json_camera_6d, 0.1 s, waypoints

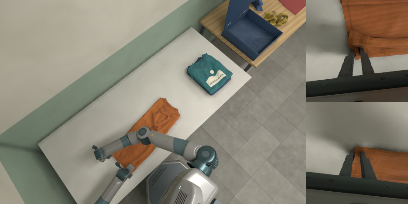R -337 418 1564, 10 24 97, 65 -75 12, 21. L -177 543 1516, 9 25 96, 64 -75 13, 19. Base. Camera 2425, -1 -35 -94
{"right": {"position": [-0.337, 0.418, 1.564], "rotation": [-0.754, -0.614, 0.231, 0.649, -0.751, 0.123], "gripper": 0.021}, "left": {"position": [-0.177, 0.543, 1.516], "rotation": [-0.760, -0.609, 0.227, 0.644, -0.754, 0.131], "gripper": 0.019}, "base": [0.000, 0.000, 0.000]}

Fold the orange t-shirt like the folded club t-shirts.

{"right": {"position": [-0.335, 0.417, 1.567], "rotation": [-0.754, -0.613, 0.235, 0.646, -0.758, 0.096], "gripper": 0.015}, "left": {"position": [-0.176, 0.542, 1.518], "rotation": [-0.760, -0.607, 0.232, 0.641, -0.760, 0.112], "gripper": 0.016}, "base": [0.000, -0.001, 0.000]}
